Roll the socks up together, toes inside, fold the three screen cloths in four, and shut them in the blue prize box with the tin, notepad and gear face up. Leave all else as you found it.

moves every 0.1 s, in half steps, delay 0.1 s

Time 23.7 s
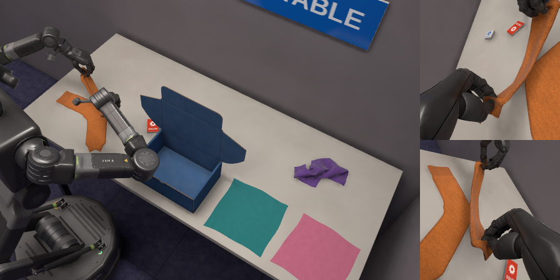C554 R405846531500600500491500600000t513555618i524551624m504560627r487550621l472552609e454814446 L371846587500600500400500501000t513452620i522442625m503442625r488447622l473446609e275821574

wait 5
R500500497 L499500499
R493512493 L492512494500498500500
R486528489 L486526489
R482536484 L482534484
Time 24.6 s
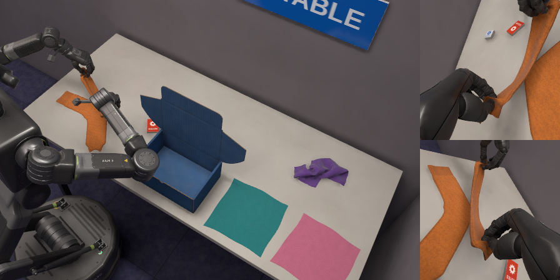C554 R404847531500600500491500600000t513555618i524551624m504560627r487550621l472552609e454816445 L370847586500600500400500501000t513452620i522442625m503442625r488447622l473446609e273821573

R479536482 L479534484
R477534483 L477534483
R477534483 L477532483
R476534482 L476532482e467490487
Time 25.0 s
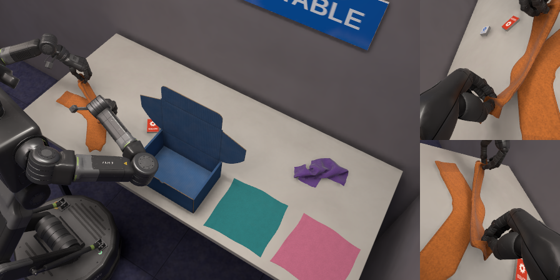C554 R400855528500600500491500600000t513555618i524551624m504560627r487550621l472552609e452821444 L366855583500600500400500500000t513452620i522442625m503442625r488447622l473446609e266822570

R473532479 L475532480e465486487
R470532479 L472532477
R470532479 L469532477
R475530480 L473528479
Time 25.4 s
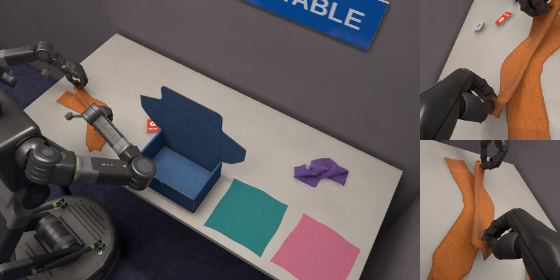C554 R394862524500600500491500600000t513555618i524551624m504560627r487550621l472552609e450826442 L360862579500600500400500501000t513452620i522442625m503442625r488447622l473446609e259819568

R476528482 L477526483
R482524484 L483524486
R484522487 L486522489
R489518492 L487520490
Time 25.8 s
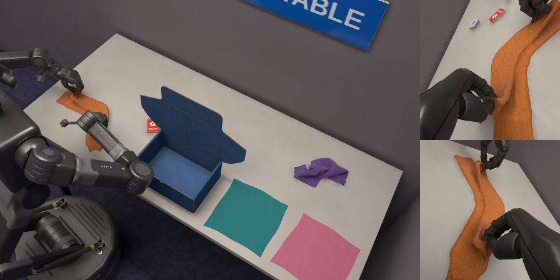C554 R390868521500600500491500600000t513555618i524551624m504560627r487550621l472552609e448830441 L355868576500600500400500500000t513452620i522442625m503442625r488447622l473446609e255817566

R489518492 L490516490
R493516493 L493514493
R496514493 L494512494
L497508497
